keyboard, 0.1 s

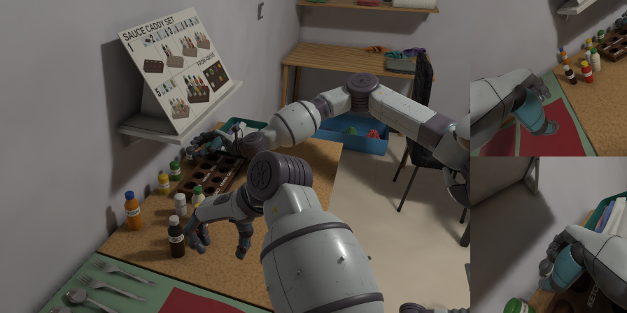R -151 698 1160, -92 38 -11, -13 -1 99, 62, tips 21 17 153, 30 99 154, 6 99 154. L -27 555 522, 0 100 0, 94 0 -35, 61, tips 21 -17 153, 30 -99 155, 6 -99 155. Base. Camera 768, 0 53 85, 100 0 0

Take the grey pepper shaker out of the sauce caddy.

R> a2 f1 s1 x1
